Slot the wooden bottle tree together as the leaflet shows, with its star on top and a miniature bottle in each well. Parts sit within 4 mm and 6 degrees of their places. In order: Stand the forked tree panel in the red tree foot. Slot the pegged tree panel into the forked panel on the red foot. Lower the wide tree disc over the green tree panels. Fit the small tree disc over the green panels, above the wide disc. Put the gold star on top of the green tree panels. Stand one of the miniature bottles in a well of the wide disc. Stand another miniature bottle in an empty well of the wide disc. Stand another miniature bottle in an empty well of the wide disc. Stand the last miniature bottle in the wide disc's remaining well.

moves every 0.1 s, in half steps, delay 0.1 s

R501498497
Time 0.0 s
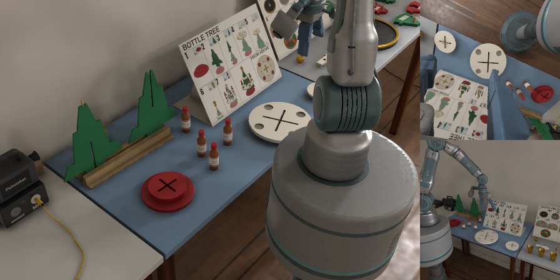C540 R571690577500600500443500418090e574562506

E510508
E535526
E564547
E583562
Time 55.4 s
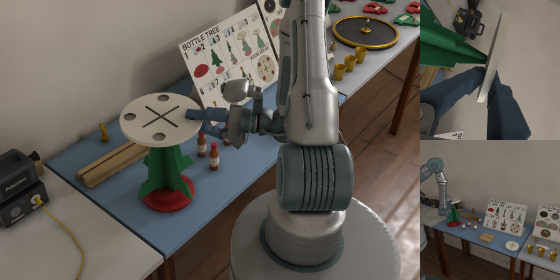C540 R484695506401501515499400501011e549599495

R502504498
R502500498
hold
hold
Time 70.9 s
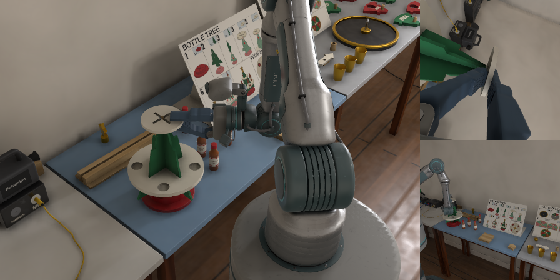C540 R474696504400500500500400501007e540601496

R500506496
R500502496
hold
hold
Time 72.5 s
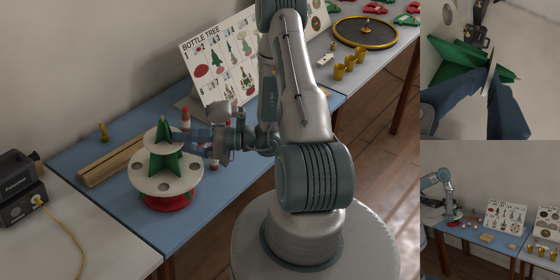C540 R474714504400500500500400501007e540619505

R500506496
hold
R500498498
hold
hold
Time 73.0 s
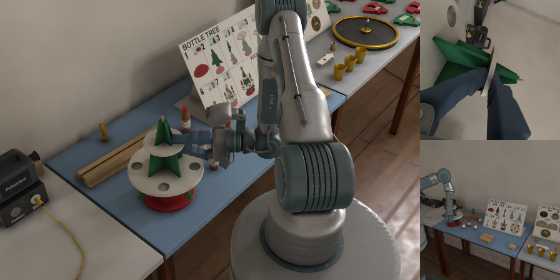C540 R474715504400500500500400501007e540620506

R500498498502500500512
hold
hold
hold
R500496496
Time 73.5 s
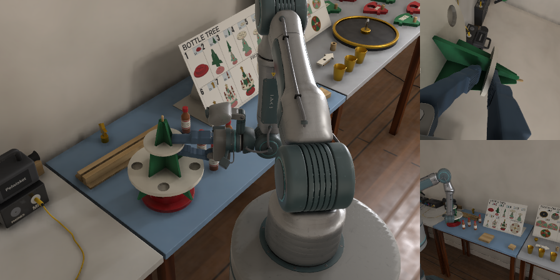C540 R474715504400500500500400500019e540620506

R502494496
hold
hold
R502496498
hold
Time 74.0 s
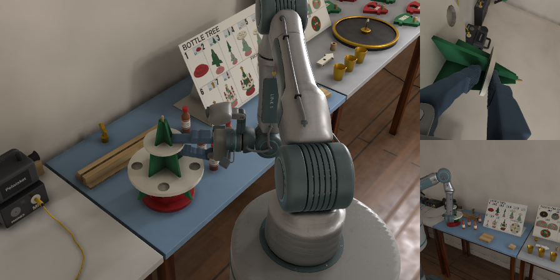C540 R474714504400500500500400500019e540620505

hold
R536496496498500500515
R570494496498496500500
R580484492496484500500
R568478482490468498500
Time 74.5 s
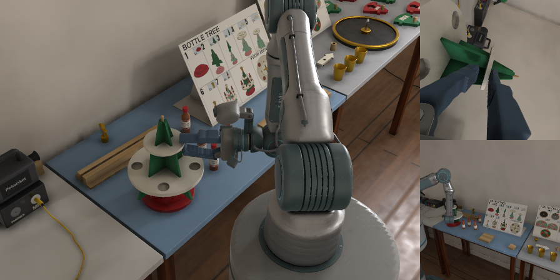C540 R484714504400500497500400502034e551618505

R541478474486452491500
R518484468487438487500
R508488463488432481500
R509492463491434478500
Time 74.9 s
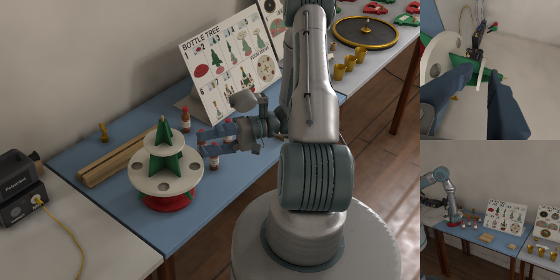C540 R492710499408505460490401510034e550614503

R514492467494434475500
R518492469496434473500
R520492472497436472500
R522490476501438472500
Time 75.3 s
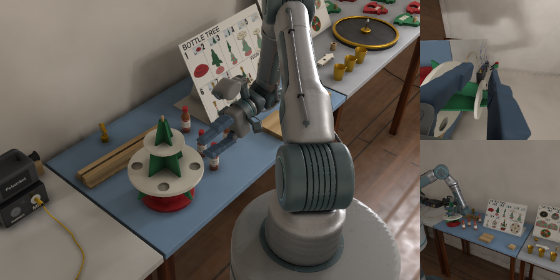C540 R495709493435516426470405505034e541612502

R522488483504438472500
R524486490505436471500
R523484498508436470500
R523482505511438471500
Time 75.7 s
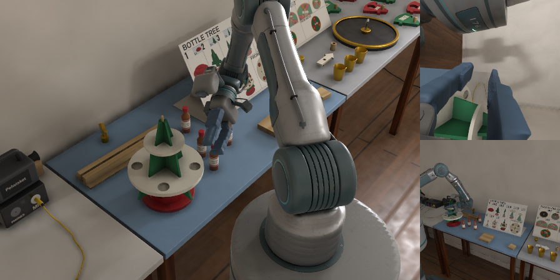C540 R500707490481527406452414485034e526611499

R520480514513440470500
R517478522516440471500
R512480529521438475500
R509480536523438479500
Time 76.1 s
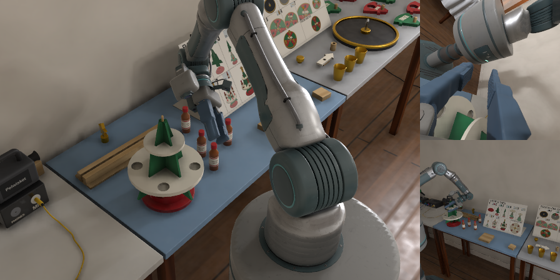C540 R504703495536537414449431449034e507608491

R505482543526436483500
R500486549527436489500
R495492555524436496500
R492498561523434502500
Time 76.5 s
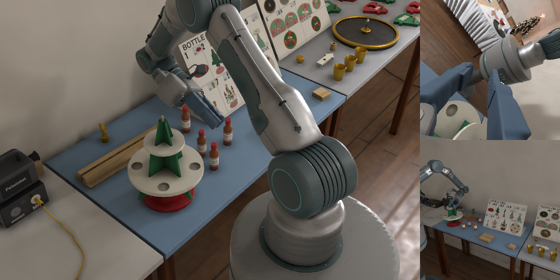C540 R505700504570543444470447421034e498605484

R487504567521432507500
R480508572517432510500
R474510574514432512500
R464514576513432513500
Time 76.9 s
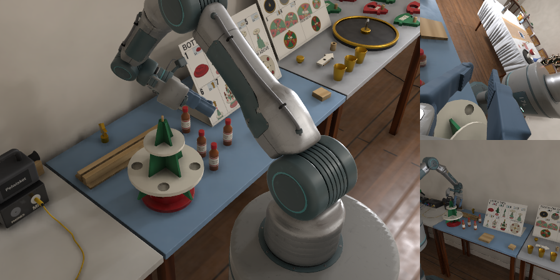C540 R502701519585552491515460409034e492600475

R454516576510430513500
R445516574508430512500
R433516569506430513500
R422520565505430513500
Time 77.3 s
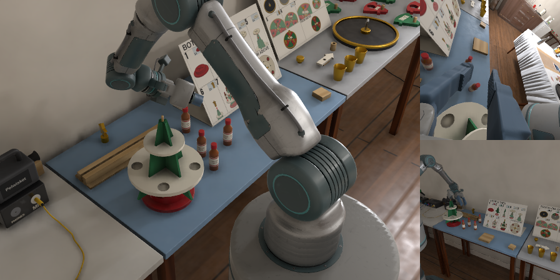C540 R491704537573558536561470426034e490595468

R410522559506430513500
R399526553504430513500
R387530545503430514500
R377536538504430516500
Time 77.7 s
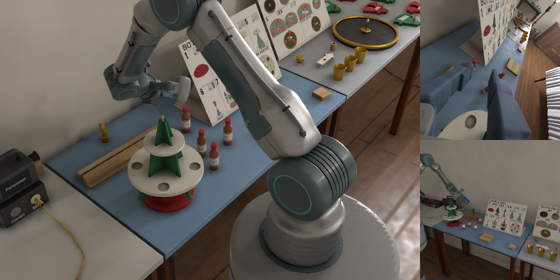C540 R471709550540561568592479466034e489594466

R368548525500432518500
R366560514496432518500
R374574503491434515500
R388586493489440511500
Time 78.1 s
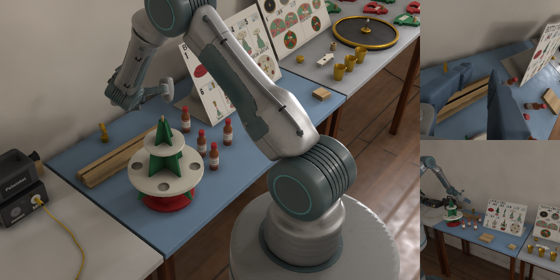C540 R443719557495563578599491514034e487600469

R411592493486452510500
R435592497485462504500
R462572503490476502500
R482548508495488501500
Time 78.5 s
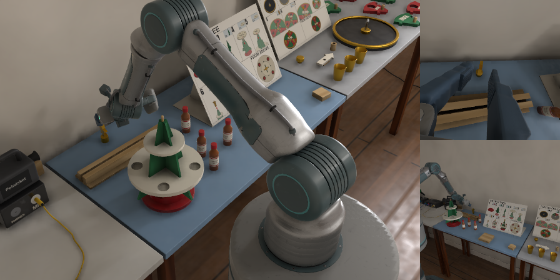C540 R421740557464569562586499551034e482617479

R493526507
R498512503497498501500
hold
R503500499
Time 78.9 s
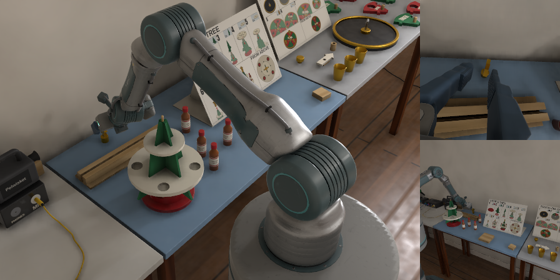C540 R419745558461570560584501554034e482621480

hold
hold
hold
R498508503501500498500
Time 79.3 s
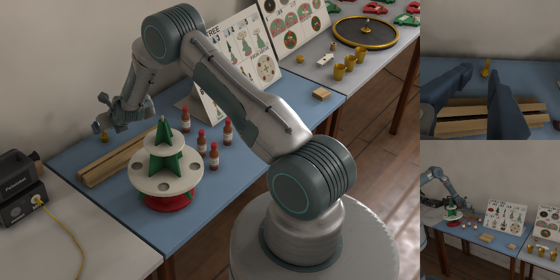C540 R419745558461570559584501554034e482621481

R494520513499498497500
R489530521
R484530525
R482532524
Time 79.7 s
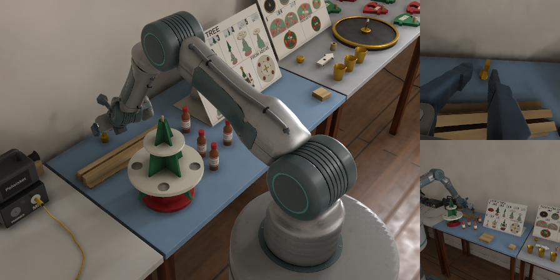C540 R417751562462571559584500555034e482626482

R482528524
R485520516
R490512508
R494504501
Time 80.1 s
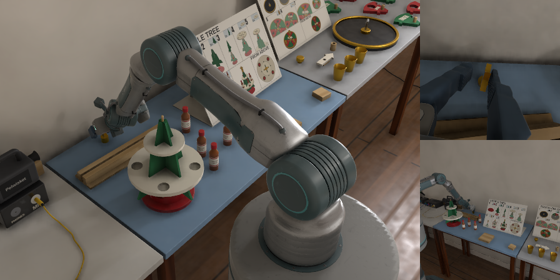C540 R413757567461571559584500554034e480636485

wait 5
R504496498
hold
R504496498
hold
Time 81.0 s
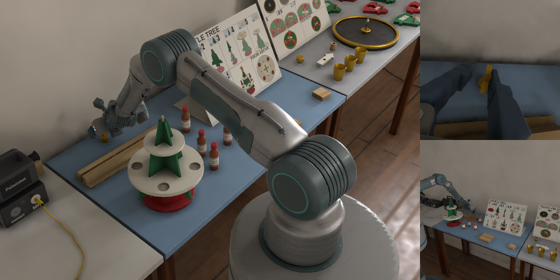C540 R412757568461571559584500555034e480638485

hold
R502498497501500498466
hold
hold
hold
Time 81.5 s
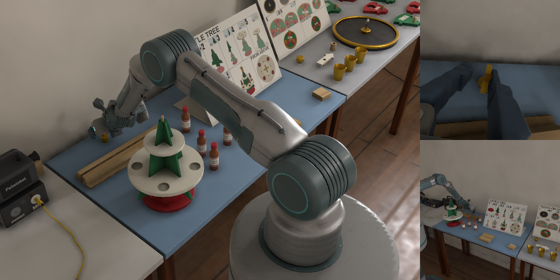C540 R412758567462571559584500555034e480638485

hold
hold
hold
hold
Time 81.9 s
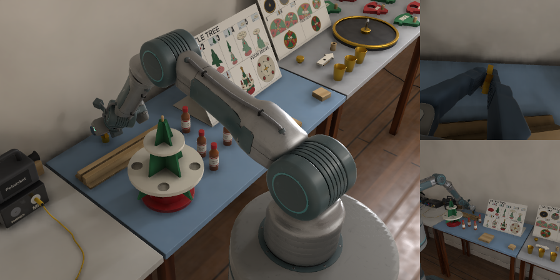C540 R412758567462571559584500555009e480638485

R502494497
R502488497
R502482497
R504476498
R504474498
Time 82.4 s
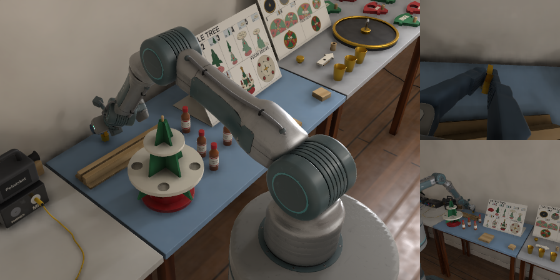C540 R412755567462571559584500555009e480636484

R502476497
R502482497
R502490497
hold
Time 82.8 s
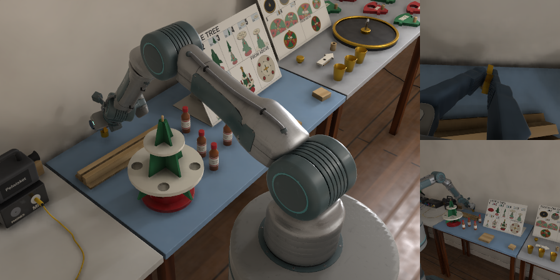C540 R412751567462571559584500555009e480633484

hold
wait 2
R505468496500502500500
R510438492500506500500
R528416475501514503500
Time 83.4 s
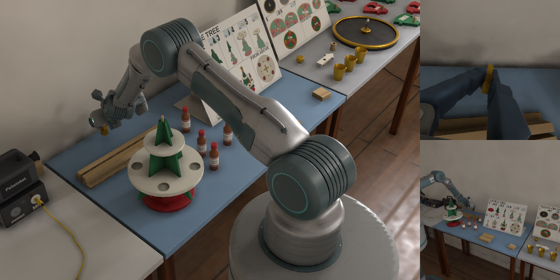C540 R413747568462571560584500554009e481631483

R548412457501522503500
R567410444502532501500
R581412438503542499500
R580408439501544498500
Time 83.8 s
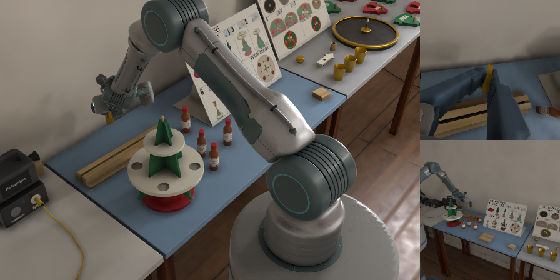C540 R423728559473570566593501537009e484611476

R576402441499544497500
R572400435497546497500
R569404428494546499500
R568412419494550500500
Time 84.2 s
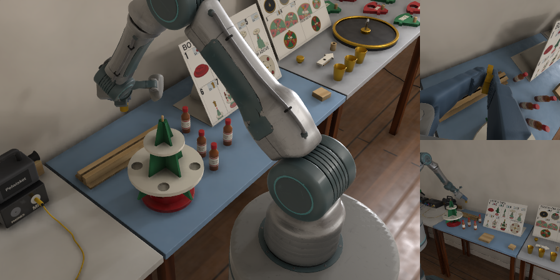C540 R439707546496570571600501505009e489591462

R573420413496554500500
R577426409498556498500
R579428410500558498500
R577428412501556497500
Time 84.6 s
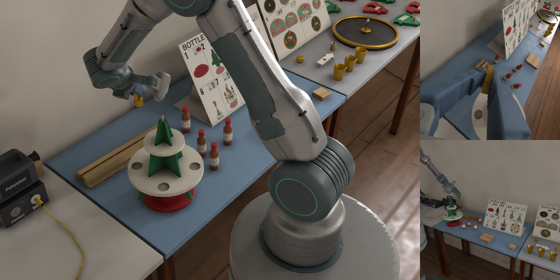C540 R457688525526571565592502461009e497575445

R572432416499552498500
R563450421497546499500
R552472430496538498500
R531500456497524497500
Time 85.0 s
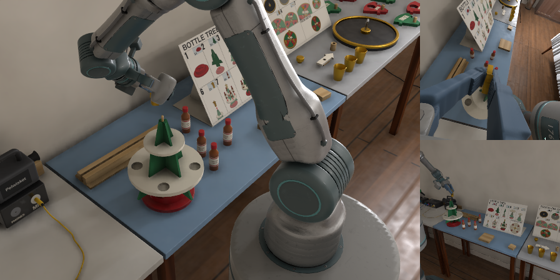C540 R469678510544571554577501436009e502570439

R515518481499512499500
R507520493
R504510496500502500500
hold
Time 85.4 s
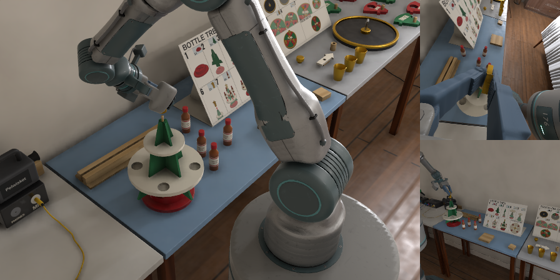C540 R472681506550571550571500429009e501570438

R503500497
hold
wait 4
R501498501
hold
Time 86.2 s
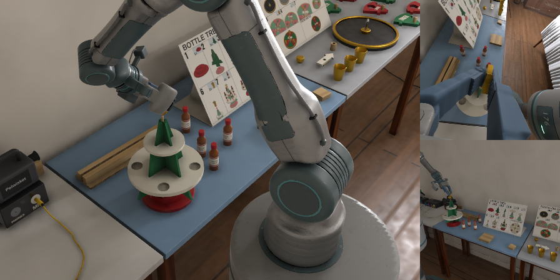C540 R472681506550571550571500429009e501571438

hold
hold
R501504499
R501508499
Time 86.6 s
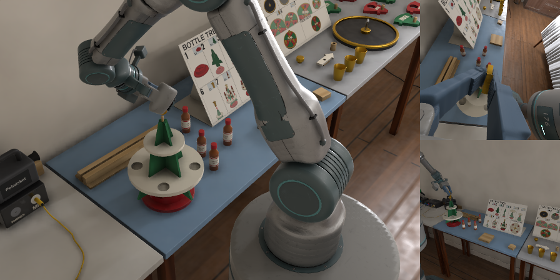C540 R472682506550571550571500429009e501571439

R500510500
R501508499
R503506500
R503504500
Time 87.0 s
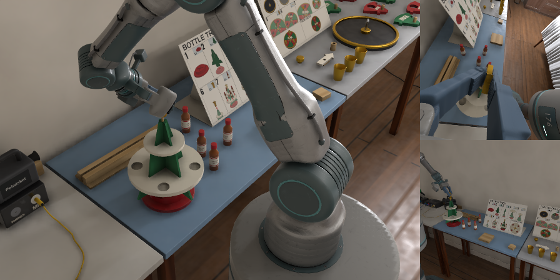C540 R472684506550571550571500429009e500572439

R501502499
R501504499
R503506497
R503506497
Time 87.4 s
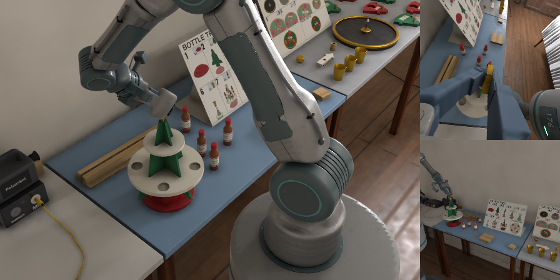C540 R472685506550571550571500429009e499572440

R501502499
hold
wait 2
R501500501
R501504501501500499500
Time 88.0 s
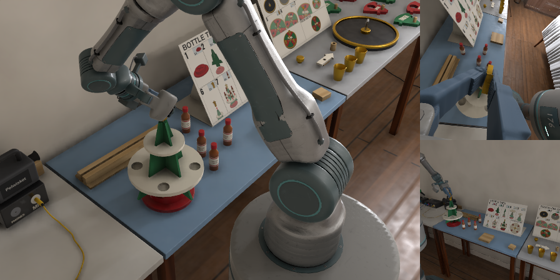C540 R472686506550571550571500429009e498573440

R500508500
R500510500
R501510499
R503510500
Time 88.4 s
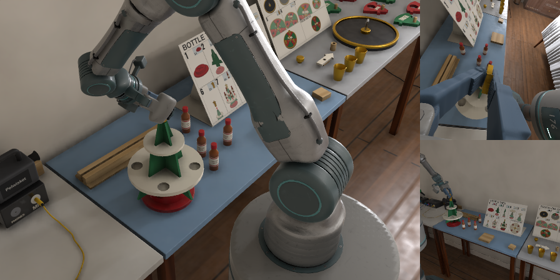C540 R472689507550571550571500429009e497574441

R501506499
hold
R503502500
R503500500
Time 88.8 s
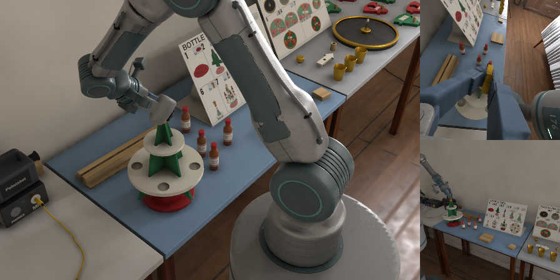C540 R472689506550570550571500429009e496574441

hold
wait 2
R501500499500500500517
hold
hold
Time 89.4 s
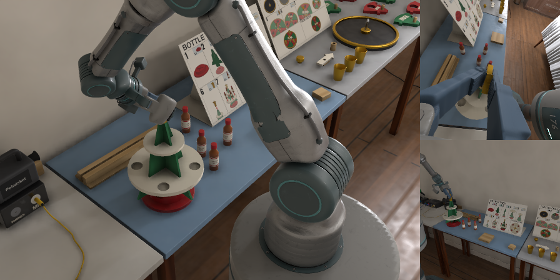C540 R472689507550570550571499429009e496574441

hold
R504496499
R506494494
hold
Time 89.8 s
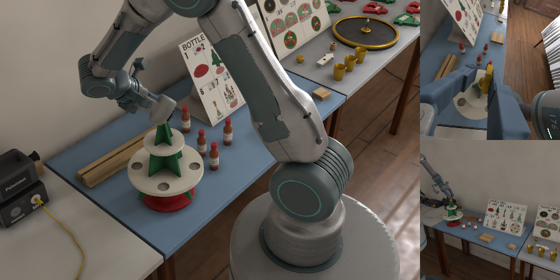C540 R472689506550571550571499429026e497574441

hold
hold
R487478484500500500526
R475456469
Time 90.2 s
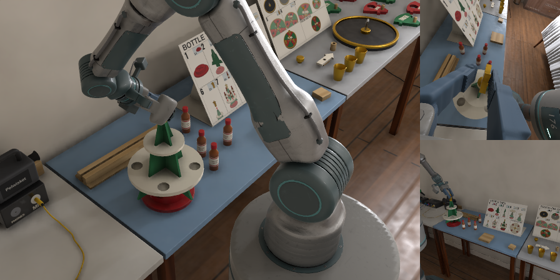C540 R472689506550571550571500429026e497574441

R468440456
R473438450496504499500
R512444446483516494500
R557458444469528489500
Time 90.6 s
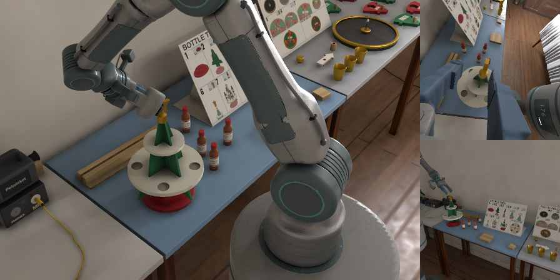C540 R466678497551571549570499429052e499570434

R579478449459534487500
R584498456453534490500
R575512468451536496500
R568518477452536500500
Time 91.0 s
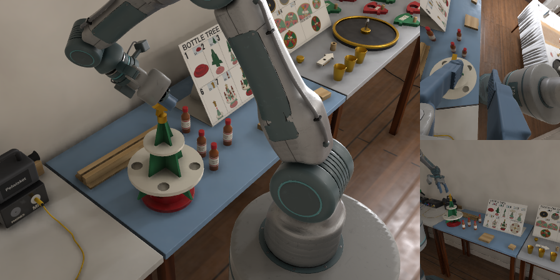C540 R480673487564575516552473419052e505568437

R558528492452536507500
R550536502455536513500
R542542515459536520500
R537548523462536527500
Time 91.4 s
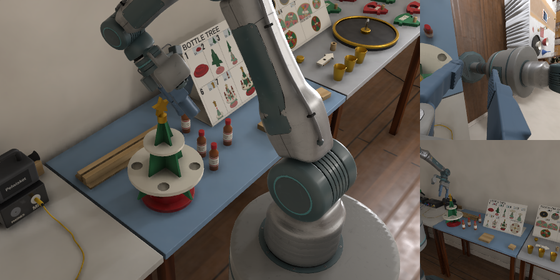C540 R492679484559576472533446423052e508571450

R531554533469536532500
R526556539476534537500
R521556547485534544500
R515556550491536546500
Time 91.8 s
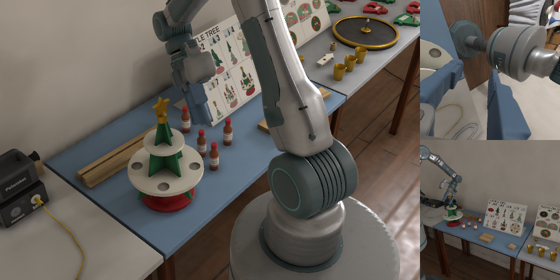C540 R499691492529575440527434430052e516579468

R510554555499534546500
R506552560506534545500
R504548566515534544500
R505546572520534543500
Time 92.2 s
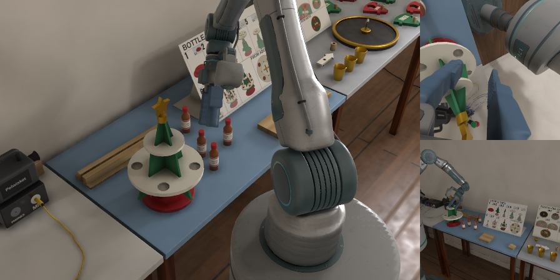C540 R501703504486575436530441425052e529586482

R506546575524536541500
R505550578528536538500
R507556578533536535500
R511566578536536527500
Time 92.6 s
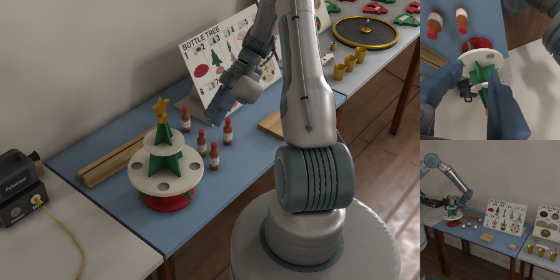C540 R502716524444573460522467408052e544594491

R515580571537538519500
R513590559537536512500
R505590540528528504500
R493580520518520499500
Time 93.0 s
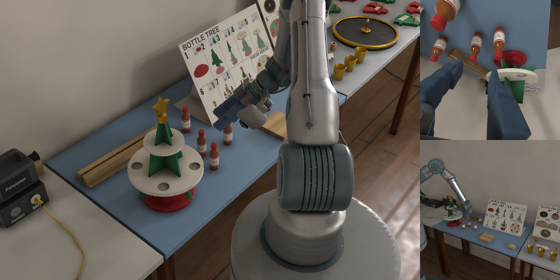C540 R505731538429570492502491400052e550602497

R484556507510510497500
R482534497506504498500
R486516497
R492506497
